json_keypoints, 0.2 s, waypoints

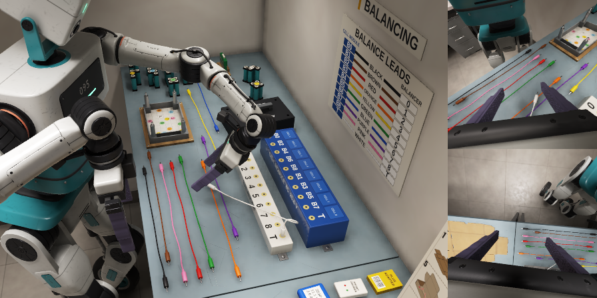R 379 -301 273, 8 3 -100, -42 91 0, 128. L 431 66 92, -62 2 -79, 4 100 0, 100. Base. Camera 730 -879 982, -19 75 -63, 97 25 0
{"right": {"points": [369.7, -304.7, 392.4, 410.6, -367.6, 273.1, 347.8, -233.5, 272.7]}, "left": {"points": [504.8, 63.5, 186.0, 433.2, 126.3, 91.4, 428.5, 5.9, 91.7]}, "base": [0.0, 0.0, 0.000]}

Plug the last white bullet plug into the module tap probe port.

{"right": {"points": [369.8, -304.6, 392.4, 410.7, -367.5, 273.0, 347.9, -233.4, 272.7]}, "left": {"points": [512.5, 77.0, 168.3, 441.0, 120.8, 73.6, 436.9, 40.5, 73.6]}}
